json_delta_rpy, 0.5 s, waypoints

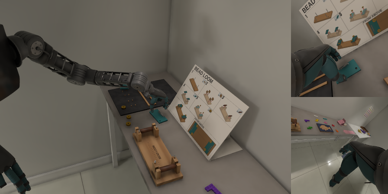R 432 -155 298, 0 0 -100, 100 0 0, 96, tips 15 -12 123, 24 105 124, 6 106 125, -10 40 66. L 472 628 61, 0 2 -100, -53 -85 -2, 63, tips 15 -8 125, 24 -85 126, 6 -86 126, -10 -40 66. Base. Camera 971 -333 866, -43 71 -56, 85 52 0

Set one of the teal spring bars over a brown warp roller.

{"right": {"position": {"x": 0.0, "y": 0.2, "z": 0.0}, "thumb": {"thumb_x": -0.1, "thumb_y": 0.3, "thumb_z": 0.1}, "index": {"index_x": -0.6, "index_y": 0.2, "index_z": -0.1}, "middle": {"middle_x": -0.1, "middle_y": 0.0, "middle_z": 0.0}, "ring": {"ring_x": 0.0, "ring_y": 0.0, "ring_z": -0.1}}, "left": {"position": {"x": -2.7, "y": 2.5, "z": -49.3}, "rotation": {"roll": 0.3, "pitch": 0.0, "yaw": 0.9}, "thumb": {"thumb_x": 0.1, "thumb_y": -0.6, "thumb_z": -0.1}, "index": {"index_x": 0.0, "index_y": -0.2, "index_z": 0.0}, "middle": {"middle_x": 0.0, "middle_y": -0.2, "middle_z": 0.0}, "ring": {"ring_x": 0.0, "ring_y": 0.0, "ring_z": 0.1}}}
